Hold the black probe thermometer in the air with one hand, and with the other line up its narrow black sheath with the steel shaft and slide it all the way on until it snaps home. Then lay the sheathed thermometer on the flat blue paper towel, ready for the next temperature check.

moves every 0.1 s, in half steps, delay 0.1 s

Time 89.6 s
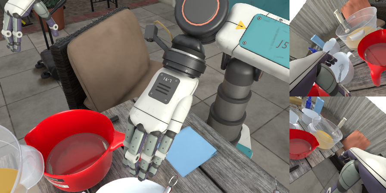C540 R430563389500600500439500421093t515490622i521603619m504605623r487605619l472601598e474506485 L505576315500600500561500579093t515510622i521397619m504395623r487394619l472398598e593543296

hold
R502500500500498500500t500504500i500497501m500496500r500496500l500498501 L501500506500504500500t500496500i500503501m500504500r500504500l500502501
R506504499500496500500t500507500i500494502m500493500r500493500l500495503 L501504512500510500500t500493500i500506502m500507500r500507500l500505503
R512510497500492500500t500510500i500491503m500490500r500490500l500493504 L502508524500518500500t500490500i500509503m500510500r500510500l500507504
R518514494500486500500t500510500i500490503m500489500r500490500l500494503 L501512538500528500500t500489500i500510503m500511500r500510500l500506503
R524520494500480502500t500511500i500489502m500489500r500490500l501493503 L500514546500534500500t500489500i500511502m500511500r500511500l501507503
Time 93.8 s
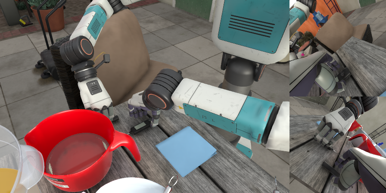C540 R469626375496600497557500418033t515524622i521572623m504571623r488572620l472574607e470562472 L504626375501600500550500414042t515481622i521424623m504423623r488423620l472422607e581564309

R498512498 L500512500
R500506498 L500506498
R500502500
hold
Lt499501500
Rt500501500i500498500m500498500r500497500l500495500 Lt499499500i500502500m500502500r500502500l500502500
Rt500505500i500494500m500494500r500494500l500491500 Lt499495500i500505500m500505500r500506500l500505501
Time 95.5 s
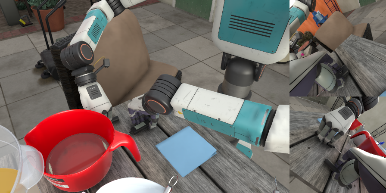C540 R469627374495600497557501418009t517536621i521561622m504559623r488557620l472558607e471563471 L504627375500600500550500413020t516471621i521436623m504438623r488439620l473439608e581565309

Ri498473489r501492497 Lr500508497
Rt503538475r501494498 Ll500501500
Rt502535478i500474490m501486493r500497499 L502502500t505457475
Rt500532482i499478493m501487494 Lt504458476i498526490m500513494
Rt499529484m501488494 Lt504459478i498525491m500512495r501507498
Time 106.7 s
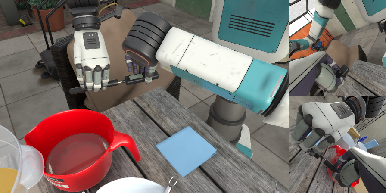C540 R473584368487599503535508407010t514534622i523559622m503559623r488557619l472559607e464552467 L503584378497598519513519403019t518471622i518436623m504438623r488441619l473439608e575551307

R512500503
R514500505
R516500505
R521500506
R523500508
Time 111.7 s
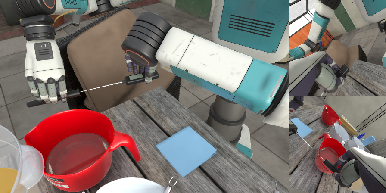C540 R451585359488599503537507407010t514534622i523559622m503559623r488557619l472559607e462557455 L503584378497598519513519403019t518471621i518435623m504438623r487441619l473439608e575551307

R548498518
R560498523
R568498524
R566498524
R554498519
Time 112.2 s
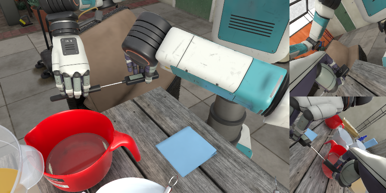C540 R467585365487599503537507407010t514534622i523559622m503559623r488557619l472559607e464554463 L503584378497598519513519403019t518471621i518435623m504438623r487441619l473439608e575551307

R541498514
R523498508
hold
hold
R504500504
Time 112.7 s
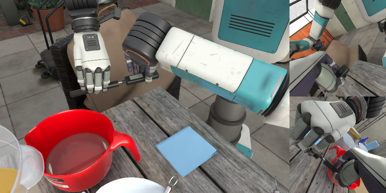C540 R473585367488599503537507407010t514534622i523559622m503559623r488557619l472559607e464553466 L503584378497598519513519403019t518471621i518435623m504438623r487441619l473439608e575551307

R508498505
R512498505
R514498505
R519500506
R521500508
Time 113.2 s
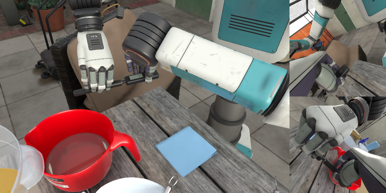C540 R476585368488599503537507407010t514534622i523559622m503559623r488557619l472559607e464552467 L503584378497598519513519403019t518471621i518435623m504438623r487441619l473439608e575551307

R523498510
R525498510
R527500510
R527500510
hold
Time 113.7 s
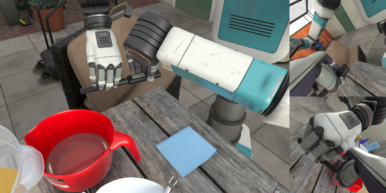C540 R480584370486599502536507407010t512534622i523559622m503559623r488557619l472559607e465551469 L505584379498598519512519403019t520470621i518435623m505438623r488441619l473439608e575551307

hold
R516502505
hold
R514502505
R508500503
R502500500
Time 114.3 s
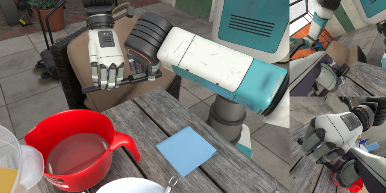C540 R480584370487599502537507407010t512534622i523559622m503559623r488557619l472559607e465551469 L505584379498598519512519403019t520470621i518435623m505437623r488441619l473439608e575551307

R496500498
R492502497
R494500499
R496498498
hold
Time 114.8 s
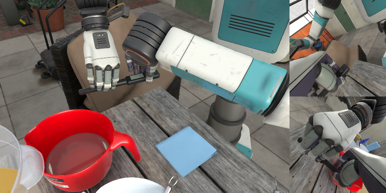C540 R478585369488599503537507407010t514534622i523559622m503559623r488556619l472559607e465552468 L503584378497598519513519403019t519470621i518435623m505437623r488441619l473439608e575551307

R500500500
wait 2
R500498500
R498498500
hold
R498498500
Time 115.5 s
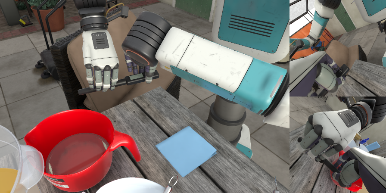C540 R478585369488599503537507407010t514534622i523559622m503559623r488556619l472559607e465552468 L503584378497598519513519403019t519470621i518435623m505437623r488441619l473439608e575551307

hold
hold
R498500498
hold
hold
R498498500
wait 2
Rt502526488i498487495m501490495r500497499
Rt500509497i499495499m500497499r500499500
Rt500499500i500501500m500501500r500501500
Rl500501500
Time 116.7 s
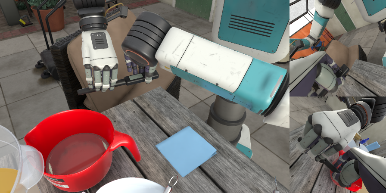C540 R477585368488599503537507408012t515533622i523560622m503560623r488557619l472559607e464552467 L503584378497598519513519403019t519470621i518435623m504437623r487441619l473439608e574551307

Ri500501500m500501500r500501500l500502500
Rt499500500r500501500l500502500
Rt499498500i500503500m500503500r500503500l500504500
Rt499492499i500507500m500508499r500509500l500508500
Rt500490499i499512500m501510499r500512500l500511500
Rt500490500i499514501m501511500r500513500l500510500
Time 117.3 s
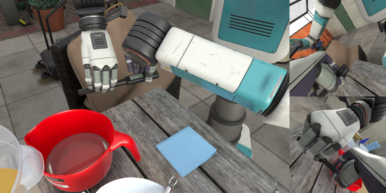C540 R477585368488599503537507407023t514528622i523566622m503566623r488563619l472566608e464552467 L503584378497598519513519403019t519470621i518435623m504437623r487441619l473439608e575551307

Rt501491500i498514500m501510500r500512500l501509500
Rt500495500i499508500
Ri499503500l501505499
Ri500499500l500504499
Ri500498500
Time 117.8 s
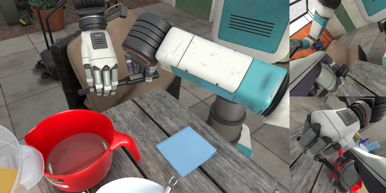C540 R477585368488599503537507407046t515518622i521581623m504578623r488577619l473578607e464552467 L503584378497598519513519403019t519470621i518435623m504437623r487441619l473439608e575551307

Ri500498500
Ri500498500
hold
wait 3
R502492500
R502482500 L502500500
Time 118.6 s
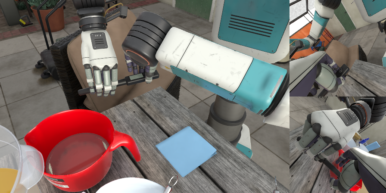C540 R477584368488599503537507407045t515518622i521578623m504578623r488577619l472580607e464552467 L503584378497598519513519403019t519470621i518435623m504437623r487441619l473439608e575551307

R502470498 L510500499500496500500
R499460494 L524500496498490500500
R492452483 L543500490496482498500
R483448471 L561502485494474497500
R477448466 L573504482494468495500
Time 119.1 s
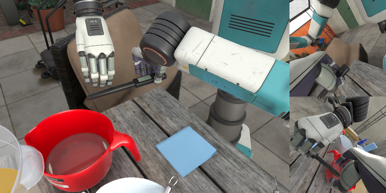C540 R475571364488599503537507407045t515518622i521578623m504578623r488578619l472580607e462553460 L514585375496599514529515406019t519470621i518435623m504437623r487441619l473439608e585550301

R473450462 L581504481494464495500e587476462
R471452462 L583504483494464495500e591474466
R473456466 L579506483494466495500e588482474
R482466475 L569520482495470494500e579494485
R489478485 L555538481495474494500
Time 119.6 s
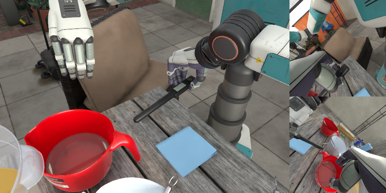C540 R468561355488599503537507408045t515518622i521578623m504578623r488578619l472580607e459552445 L534588370497600508556509418019t519470621i518435623m504437623r487441619l473439608e609545293

R495490492 L536562481496480496500
L519582482498486498500
L508596481498490498500
L504600480498492498500
L504590482498494498500
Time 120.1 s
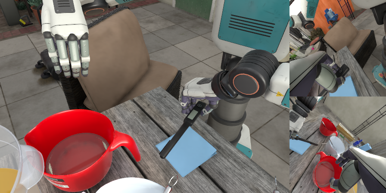C540 R468560354488599503537507407045t515518622i521578623m504578623r488578619l472580607e459552443 L539611365499600506568505426019t519470621i518435623m504437623r487441619l473439608e620556295

L503576486498496500500e511528511
L501556492498496500500
L502536498
L500520500
L500510500
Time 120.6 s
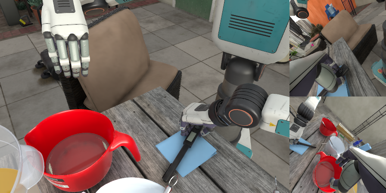C540 R468560354488599503537507407045t515518622i521578623m504578623r488578619l472580607e459552443 L540625363499600505570504428019t519470621i518435623m504437623r487441619l473439608e622562298

hold
hold
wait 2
Lt497484495i503505499m499499499r500495500l500497500
Lt495502501i504498500m499495500r500493500l500493500
Lt495506501i504494500m500491499r501492500l501492500
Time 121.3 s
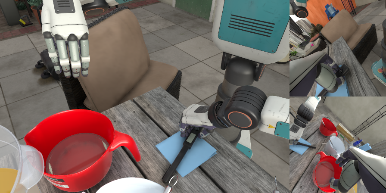C540 R468560354488599503537507407045t515518622i521578623m504578623r488578619l472580607e459552443 L539626362499600504570504428021t518470621i519433623m504435623r487437619l473437608e622562298

Lt496511500i503492499m500489499r501489499l500488499
Lt498513499i501489499m500489499r500486500l500488499
Lt501508500i499493500m500494500r499491500
Lt502503500
Li499502500r500501500l500499500
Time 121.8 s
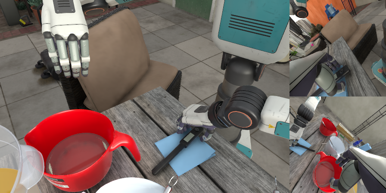C540 R468560354488599503537507407045t515518622i521578623m504578623r488578619l472580607e459552443 L539626362499600504570504428046t514483622i522422623m504422622r487421619l473421607e622562298

Lt501490498i499508500m500503500r500505500l500504501
Lt502481496i500512499m500506499r500507500l500506501
Lt501486497i500509499r500507500l500506501
Lt499508501i500493500m500498500r500496500l500496499
Lt499515503i500490501m500496501r500494500
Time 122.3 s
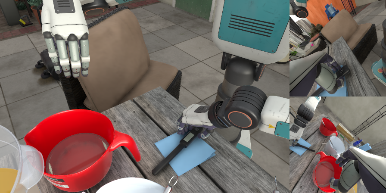C540 R468560354488599503537507407045t515518622i521578623m504578623r488578619l472580607e459552443 L539626362499600504570504428026t516470619i521431622m504427622r487428619l473427608e622562298

Lt499514503i500491501
Lt500505501i500497501
L500494500i500501500
L500484500t500499500i500501500
L502470500t500499500
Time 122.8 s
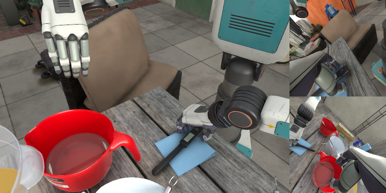C540 R468560354488599503537507407045t515518622i521578623m504578623r488578619l472580607e459552443 L539624362499600504570504428046t515483622i521423623m504423623r487422619l473421607e622561298

L504458498
L507444493
L511432489
L515428485
L517430484
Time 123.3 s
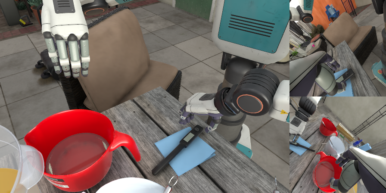C540 R468560354488599503537507407045t515518622i521578623m504578623r488578619l472580607e459552443 L542608360499600504570504428045t515483622i521422623m504423623r487422619l473421607e626553295

L513446489
L507466493
L504484496
L502496500
hold
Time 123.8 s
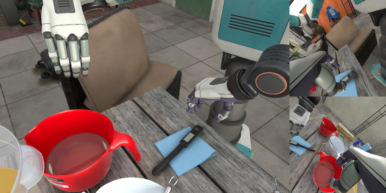C540 R468560354488599503537507407045t515518622i521578623m504578623r488578619l472580607e459552443 L544600358499600504570504428045t515483622i521422623m504423623r487422619l473421607e628548294

hold
hold
hold
hold
hold
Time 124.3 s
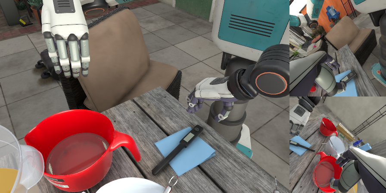C540 R468560354488599503537507407045t515518622i521578623m504578623r488578619l472580607e459552443 L544600358499600504570504428045t515483622i521422623m504423623r487422619l473421607e628548294

hold
hold
hold
hold
hold
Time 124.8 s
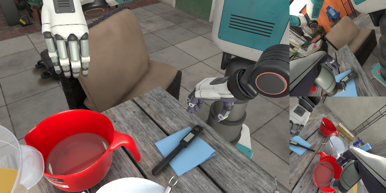C540 R468560354488599503537507407045t515518622i521578623m504578623r488578619l472580607e459552443 L544600358499600504570504428045t515483622i521422623m504423623r487422619l473421607e628548294

done
